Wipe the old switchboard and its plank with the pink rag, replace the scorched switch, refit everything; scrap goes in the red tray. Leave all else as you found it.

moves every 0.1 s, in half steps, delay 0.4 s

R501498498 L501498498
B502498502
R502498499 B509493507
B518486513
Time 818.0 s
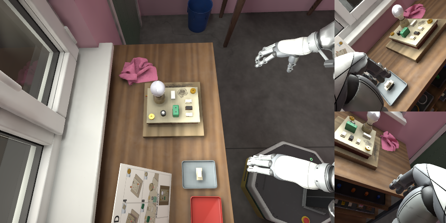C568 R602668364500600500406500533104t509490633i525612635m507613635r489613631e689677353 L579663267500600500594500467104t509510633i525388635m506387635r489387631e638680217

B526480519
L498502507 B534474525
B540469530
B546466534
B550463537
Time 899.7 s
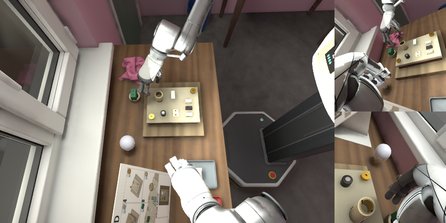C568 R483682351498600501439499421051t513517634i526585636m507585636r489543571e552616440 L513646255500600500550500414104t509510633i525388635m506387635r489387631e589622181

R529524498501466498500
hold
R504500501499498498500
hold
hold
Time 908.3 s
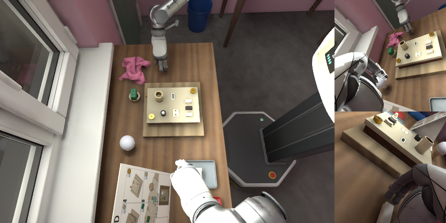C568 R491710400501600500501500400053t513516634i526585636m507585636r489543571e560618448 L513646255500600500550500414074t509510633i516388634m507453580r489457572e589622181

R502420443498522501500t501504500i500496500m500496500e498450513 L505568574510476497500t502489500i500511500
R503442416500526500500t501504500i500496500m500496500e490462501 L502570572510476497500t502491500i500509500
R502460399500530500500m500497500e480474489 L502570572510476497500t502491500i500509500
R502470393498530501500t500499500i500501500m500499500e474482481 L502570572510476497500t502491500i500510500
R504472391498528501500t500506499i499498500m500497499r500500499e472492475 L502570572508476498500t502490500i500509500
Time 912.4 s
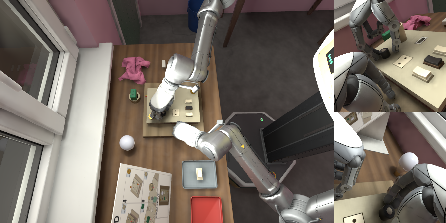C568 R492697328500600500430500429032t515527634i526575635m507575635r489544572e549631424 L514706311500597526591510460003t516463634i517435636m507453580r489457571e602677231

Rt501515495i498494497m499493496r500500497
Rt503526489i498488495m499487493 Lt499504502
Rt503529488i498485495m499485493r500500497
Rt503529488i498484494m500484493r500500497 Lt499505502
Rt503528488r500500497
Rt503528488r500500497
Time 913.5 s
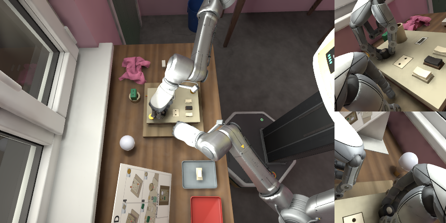C568 R492697328500600500430500429014t516536633i526567635m508566635r489544566e549631424 L514706311500597526591510460003t516463635i517435636m507453580r489457571e602677231

R500484500502500499500t501521492i497487495m500489495r500501498
R500478500t501519493i497488496m500490496
R502468499t501519493r500501499 Lt499506501
R502456499t501519493
R500460500t501519493 Lt499506501
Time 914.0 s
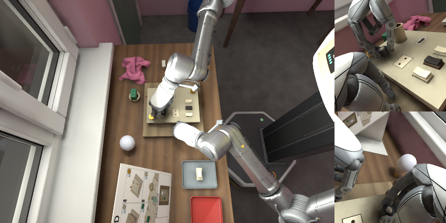C568 R492695328500600500430500429013t516536633i526567636m506565635r489545561e548630424 L514706311500597526591510460003t516463634i517435636m507453580r489457571e602677231

R500480500t501519493 Lt499507501
Rt501520493
Rt501520493
Rt501520493 Lt499507502
Rt500520493
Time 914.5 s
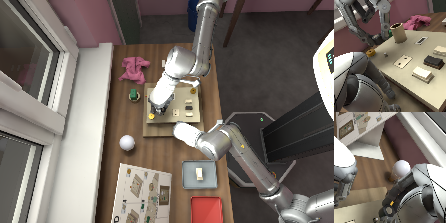C568 R492686328500600500430500429014t516536633i525567635m506565635r489546560e546625426 L514706311500597526591510460004t516463634i517435636m507453580r489457571e602677231

Rt500520493
Rt500520493m500491496
Rt500520493 Lt499507502
Rt500520493
Rt500520493
Rt500520493i499488496 Lt499507502
R504498501500498500500t500520493 L504506499t498509502i499498500
R527490513500490500500t500520493 L503472495498500501500t497514502i499494500
R551486527500480500500t500519493 L502434485498504501500t497519502i500491500
R576494538500472500500t500521493m500490496 L503416466496512501500t498511499i499489500
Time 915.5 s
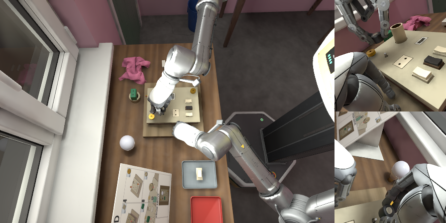C568 R492686328500600501430500428014t516535633i525567635m507565635r489546560e546624426 L513706311500597526591511460004t516464634i517435636m507453580r489457571e602677231

R590508545500466500500t500524491i497486495m499488495 L503422447492520502500i500489500
R597518547499466498500t501527489i497485494m499487494 L501426433490522501500t500504498i500489500
R597520549499468498500t501529488i497484494m499486494e540474559 L500428427490524501500t499506499i500489500
R597522549499468498500t501528488 L500428427492524500500t499509500i500488500
R597522549499470498500t501528488 L502428427492522500500t499510500i500488500
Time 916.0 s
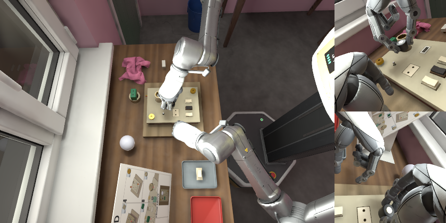C568 R504684334499600501443500418014t516535633i526567635m507565635r489546560e550621434 L514693306501597523589510455025t513480635i516425636m507453581r489457571e598674226

R597524549501472498500t501528488 L502428429490522501500t498511500i500489500
R596528549501470498500t501528489 L502428429490522501500t498511500i500489500e481424435
R586544544499470498500t501528489 L502428427490524501500t498512500i500489500e487422439
R568562534499474498500t501528489 L502428427492524502500t498511499i500489499
R539584520501480498500t500525490i497486495m499488495 L500428427492524502500t498510499i500490499
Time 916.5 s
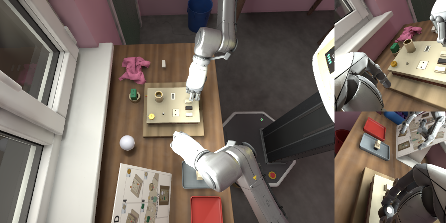C568 R529690347499600500469500405013t516536633i526567635m507565635r489546560e562616450 L513675286503599514577507437045t512490634i516407636m507453580r489457571e590656204

R514594506501488498500t500522492i497487496m500490496 L502430427490524503500t499507499
R504566501499494498500t500521493i497488496m500491496 L502430427490522503500
R504530501t500517494i498490496m500492496 L501432433492522502500
R502508501t500506499i500496499m499497499 L503454460494514502500
Rt500500499i501500500m499500500 L504482484
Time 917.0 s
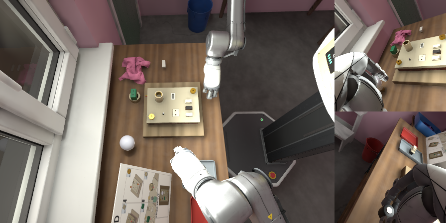C568 R546707356499600501491500400014t516536633i526567635m506565635r489546560e570617456 L513656267502600505561503421071t509508634i516389635m507453580r489457571e588635188

Rt500500499i500501500
Rt500500499i500501500m500501500
Ri500501500 L502498501
Rt500498500i500503500m500503499
Rt499494500i500507499m500509499r500499503
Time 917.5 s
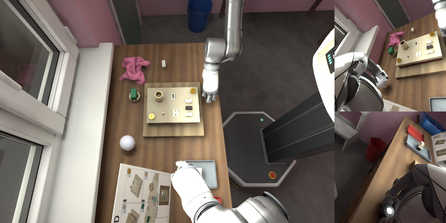C568 R546713356500600500493500400017t516533634i526567636m506566636r489546560e570622454 L513645255500600500551500414073t509510633i516389635m507453580r489457571e589621180

Rt498491501i499508500m501511500r500499506
Rt499494501i500505500m501507500r500499507
Rr500499506
Rr500499505
Rr500499504
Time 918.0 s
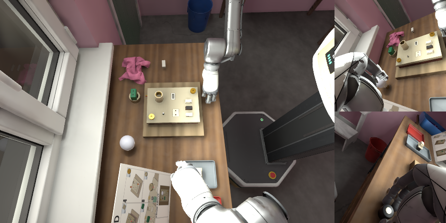C568 R546713356500600500493500400026t515530633i526573635m506572635r489546561e570622454 L514645255500600500551499414073t509510633i516389635m507453580r489457571e589621180

hold
hold
hold
hold
R502498501
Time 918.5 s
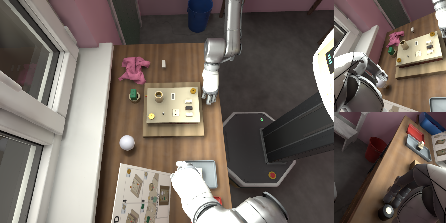C568 R546713356500600500493500400035t514525634i526576635m507576635r489544571e570622454 L513645255500600500551499414073t509510633i516389635m507453580r489457571e589621180

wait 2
R502456501500504500500t500501500i500499500m500499500
R499414498500510500500t500504500i499498500
R482404489501518502500t501512498i499494499m500495499r500500498
R460420478500526500500t500501500i500499500m500500501r500499500
R437442468500536500500t500497500m500500501 L502500501
R417460459500546500500e472530467 L501500502
R410472455500546500500r500500501e464538456
R410476455501544502500i500501500e460538449
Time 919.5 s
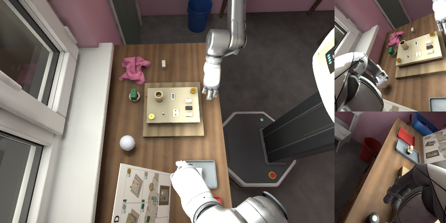C568 R544699355499600500485500401029t515529634i525574635m507575635r489544571e571616457 L514645255500600500551499414073t509510633i516389635m507453580r489457571e589621180

R412478457499544502500e461538445
R417480457499548502500
R424482460501558502500
R429482464501568502500
R432484466501572504500
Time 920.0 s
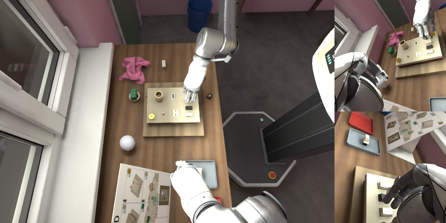C568 R523688344501600501449501414032t515526634i526574635m507575636r489543571e563622448 L513645255500600499551499414073t509510633i516389635m507453580r489457571e589621180

R434484467501572504500
R436486466501572504500e463530400
R441486469501572502500e463520394
R449488473502574501500e468518391
R453492476502574501500e474516389
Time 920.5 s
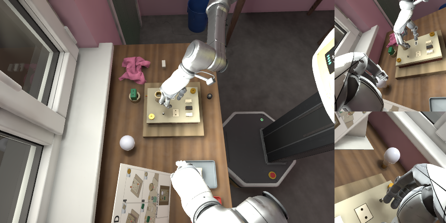C568 R500683333501600500408501461032t515526634i526575635m507575636r489543572e553637425 L513645255500600499551499414073t509510633i516389635m507453580r489457571e589621180

R456496477503572503500e478510388
R460498478503572503500e484504386
R477508486502572501500e491502396
R494514495502568501500e491492419
R502512501502542501500e492488457
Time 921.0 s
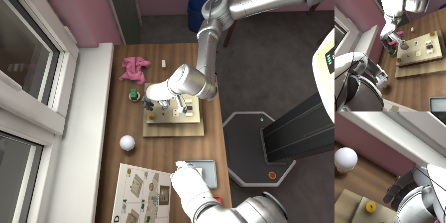C568 R486681326501600499402502521032t515526634i526575635m507575636r489543572e546641403 L513645255500600499551499414073t509510633i516389635m507453580r489457571e589621180

hold
hold
R503498503500500500500
R502504501500502500500
R504532501500514500500e497498484
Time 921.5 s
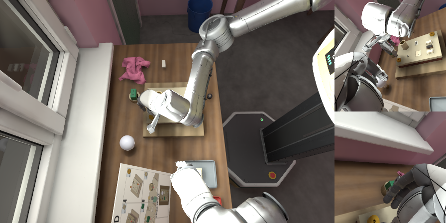C568 R480682323500600500430500572032t515526634i526575635m507575636r489543572e543640381 L513645255500600500551499414073t509510633i516389635m507453580r489457571e589621180

R505560503501526502500e495494476
R503562503501522502500e496492480
R502544501e500498485
R503522503e502502491
hold
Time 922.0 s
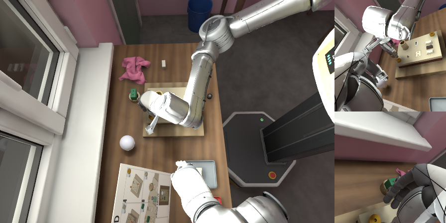C568 R480686323500600500434500575032t515526634i526575635m507575636r489543572e543640380 L514645255500600500551499414073t509510633i516389635m507453580r489457571e589621180

hold
Rt500501500i500499500m500497499
Rt501504500i500495500m500494499
Rt501508500i500492500m500491499
R502498501t502510500i500490500m500495500
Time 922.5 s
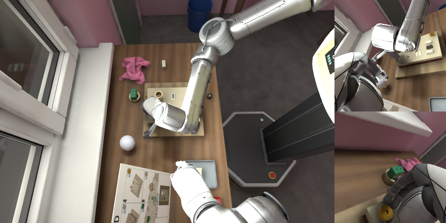C568 R480696323500600500442499581032t515526634i526575635m507575636r489543572e543640377 L513645255500600500551499414073t509510633i516389635m507453580r489457571e589621180

Ri500495500m500496500
Rt500500499i499499500m500499500
R502500501t500506498i499497498m500496498r500501498
Rt501510497i499494498m499494498r500500497
Rt501510497i499494498r500500497
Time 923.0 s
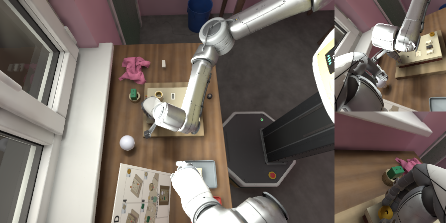C568 R480696323500600500442500581019t516533634i526568636m507568635r489543572e543640378 L513645255500600500551499414073t509510633i516389635m507453580r489457571e589621180

Rt501510497m500494498r500500497
Rt500510497i499494498r500500497
Rt500510497r500500497
Rt500510498r500500497
R502498501500494500500t500511498r500501497
R501496502500456500500t500511497i499493498r500501497
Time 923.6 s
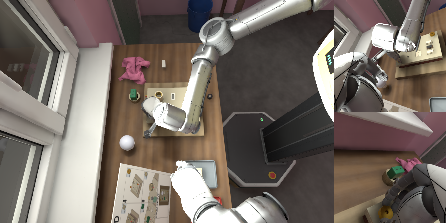C568 R480696323500600500442500581018t516534634i526568635m506567635r489543568e543640377 L513645255500600500551499414073t509510633i516389635m507453580r489457571e589621180

R501496502500416500500t500511497m499494498r500501497e489480591
R501496504500398500500t500513496i498492498m499492497
R503496503499394498500t501515495r500501498e493460606
R503496503498392499500t501515495i498492498
R503496503498392499500t501515495r500502499e497448590
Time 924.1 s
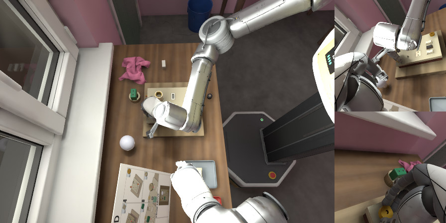C568 R480696323500600501431499573018t516534634i526568635m507567635r489544563e543640382 L513645255500600500551500414073t509510633i516389635m507453580r489457571e589621180

R503496503498394499500t500514496
R503498503498394499500t500514496i499490497e485426550
R502498501498398499500t500514496m501492497
R504498501498404499500t500514496
R504496501498424499500t500514495i498491497
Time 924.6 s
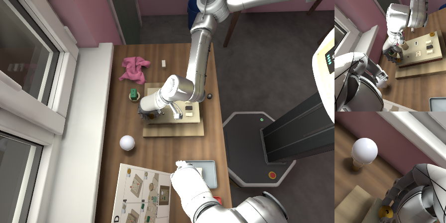C568 R480696324500600502401500483017t516534634i526568636m506567635r489546560e541629408 L513645255500600500551500414073t509510633i516389635m507453580r489457571e589621180

R503496503498448499500t500514495m500491496
R501496504499460498500t500514495
R501496504500464500500t500514496e484468459
R501496504500466500500t500514496
R503496503502460499500t500514496e513576509
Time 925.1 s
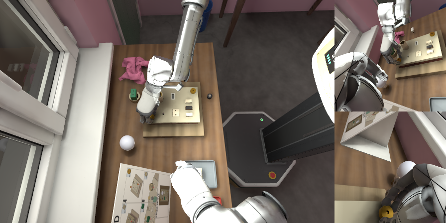C568 R480696324499600501451501413017t516534634i526567635m507567635r489547560e534605412 L513645255500600499551499414073t509510633i516389635m507453580r489457571e589621180

R501496504502440499500t500514496e513598486
R501496504501420498500t499513496i499493498m500493497
R503496503499436498500t500506499i499496499m500497499
R504498501499470498500t500499500i500499500m500499500
R503498503502490499500t500499500i499500500m500500499
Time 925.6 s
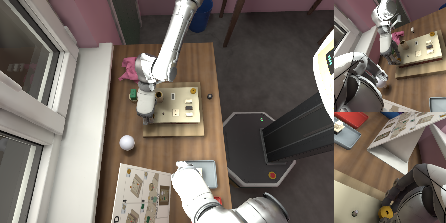C568 R479696324499600500485500401017t516534634i526567635m507567635r489547560e531602406 L514645255500600500551499414073t509510633i516389635m507453580r489457571e589621180

R504496505t500499500i500501500m500501500
R503496503500526500500i500501500
R501496504501564502500t500498500i500502500m500501500
R502496506501576502500t499495500i500506500m500506500r500499502e500452552
R503496503498562501500i499506499m500507499r500498505e495436524
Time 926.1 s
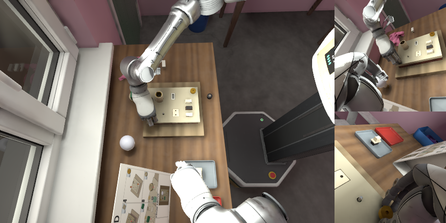C568 R479696324500600500528500404019t516533634i526568636m507568635r489547560e532613398 L513645255500600500551499414073t509510633i516389635m507453580r489457571e589621180

R504498501498552501500t499496500i499506499m500506500r500499506
R504498501498548501500i500502500m500502500r500499506e499474511
R508498500498550501500r500499505
R510500499496556501500t500499500i500498500m500499500r500498504e537600550
R506500500497562503500r500499503
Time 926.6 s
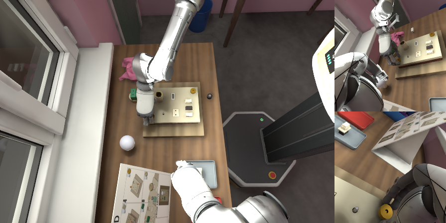C568 R479696324500600501482501402029t515528634i526574635m507574635r489546562e532603407 L514645255500600500551499414073t509510633i516389635m507453580r489457571e589621180

R502500506499574504500i500499500
R502498501499588502500r500500501
R502498499499596502500e523582464
R502500499501598504500
R501500498501598504500
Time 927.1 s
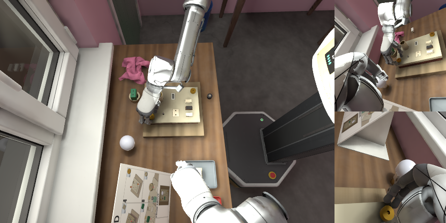C568 R480696324501600501437501422033t515526634i525576635m507576635r489543570e537614415 L514645255500600500551499414073t509510633i516389635m507453580r489457571e589621180

R502502499501598502500e503550412
R502500499502598501500t500503500i500497500m500497500
R504500499502598501500t501506500i500493500m500494500e502530391
R506500498502576501500t501509500i500490500m500491500
R504498501502538501500t501505500i500495500m500496500
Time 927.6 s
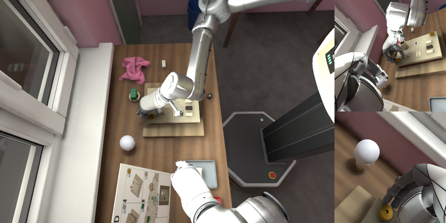C568 R480696324500600499400500498033t515526634i526575635m507576635r489543571e543635406 L513645255500600500551499414073t509510633i516389635m507453580r489457571e589621180

Rt500503499i499499499m500499499r500500499
R503498503502500499500t500507497i499497498m500497498r500500497
Rt500509497i499496498
Rt500509497i499494498m500496498r500500497
R502496501500478500500t500510497i499494498r500500497
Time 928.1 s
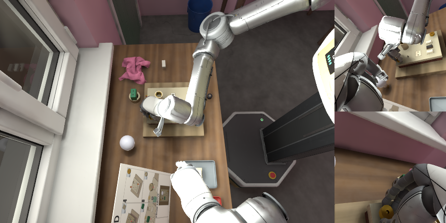C568 R480696323500600499423500563019t516533634i526569636m507569635r489543571e544642386 L513645255500600500551499414073t509510633i516389635m507453580r489457571e589621180

R501498504500440500500t500512497i499492498m500495498r500500497
R501496504500414500500t500512497r500500497e492470588
R502496506500406500500t500510498i499494499m500496499r500501497
R501498504498404501500t500512497i498493499m500495499r500501497e494456587
R501498504498404499500t500513496i498493498r500501497
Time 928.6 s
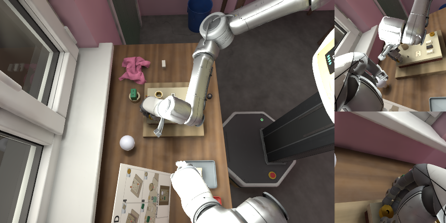C568 R480696323500600500419500558017t516535633i526569635m507568634r489544567e544642387 L513645255500600500551500414073t509510633i516389635m507453580r489457571e589621180

R503498503498402499500t501514496i499492498m500493498
R501498504498402499500t500514496r500501498e484430546
R503498503498408499500t500514496i499491498
R503498503498420499500t500514496r500502499
R502500501497428497500t500514496
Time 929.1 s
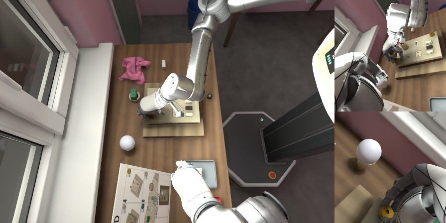C568 R480696324500600502403500477017t516535633i526568635m507567634r489545562e542631409 L514645255500600500551500414073t509510633i516389635m507453580r489457571e589621180

R501498504499436496500t500513496
R499498504500448500500t500514495e472438454
R501498502501452502500t500514496i498492497e495514476
R502498501502448499500t500514495e511566488
R501498504501432498500t500514495
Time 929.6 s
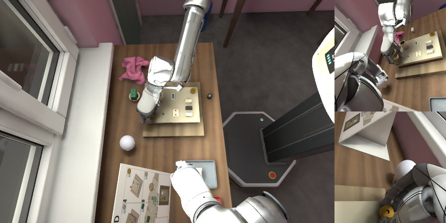C568 R480696324500600501450500413016t516535634i526568636m507567634r489547560e535609414 L513645255500600499551499414073t509510633i516389635m507453580r489457571e589621180

R501498504501420498500t500511497i499494498m499495498
R502498501499440498500t500504499i499497499m500498499
R504498501499474498500t500499500i500499500m500499500
R503496503501492498500t500499500i500501500m501501500
R503494503502502499500t500499500
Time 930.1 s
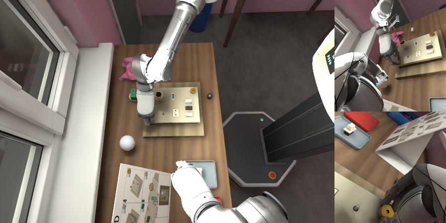C568 R479696324499600501501501400016t516536633i526569635m507567635r489547560e533610406 L514645255500600499551499414073t509510633i516389635m507453580r489457571e589621180

R503494503502534499500t500499500i500501500m500501500
R503496503502570501500t500497500i500502500m500503500
R504496505501578502500t499494500i499506500m500507500r500499503e500450552
R506496505496568501500i499506499m500506500r500499505
R505498503496562501500i499504500r500499506e512502534
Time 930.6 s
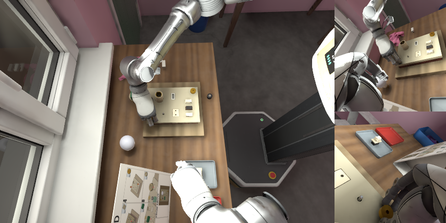C568 R479696324500600500527500404020t516533634i526570635m507569635r489547560e532614399 L513645255500600500551499414073t509510633i516389635m507453580r489457571e589621180

R508500498498564501500i500501500r500499506e531562541
R508500500498572501500t500499500r500499505
R504498501497580503500i500499500r500498504
R502498501499588504500r500498503
R502500499499596504500r500499502
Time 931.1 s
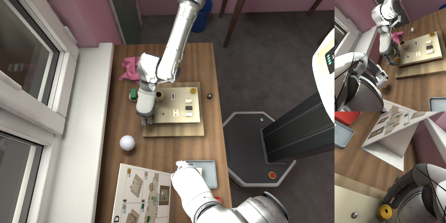C568 R479696324500600501467501406032t515527634i526576635m507575635r489546565e534606411 L514645255500600500551500414073t509510633i516389635m507453580r489457571e589621180

R502500499499598504500e520576448
R502500499501598502500
R500500500501598502500
R502500501503600503500i500498500m500499500e505544401
R502500501503600503500t501504500i500495500m500495500
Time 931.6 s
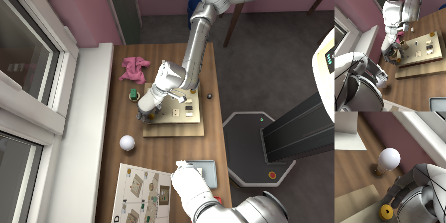C568 R480696324501600500411501455033t515526634i526575635m507575635r489543571e543631413 L514645255500600500551499414073t509510633i516389635m507453580r489457571e589621180

R502498499502590501500t501507500i500491500m500492500
R504498501502554501500t502510501i500490500m500489500
Rt501508501i500495500m500496500
Rt499498500i499498499m500500499
R503500503t500504497i499496498m500498498r500500498
